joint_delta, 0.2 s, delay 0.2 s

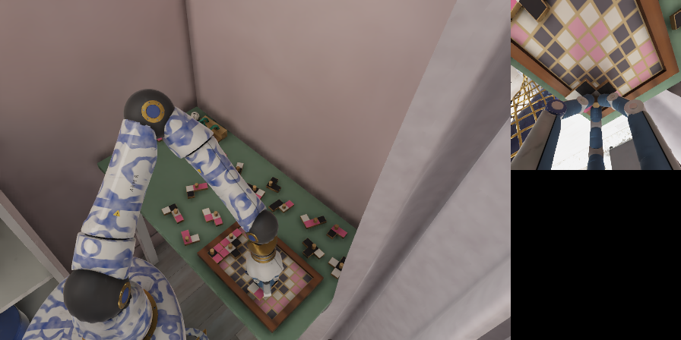R joints 14 54 -63 131 72 41 -10, 166 -332 832, -10 -8 -99, -48 -87 12, 7, tips 0 -11 146, 10 6 146, -10 6 146. Torso joints 544. Base. Camera -230 -248 1784, 64 -7 -77, -7 -100 3

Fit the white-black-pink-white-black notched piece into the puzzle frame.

R526518534496538480477493t500507497i491495495m510495495 B500500500
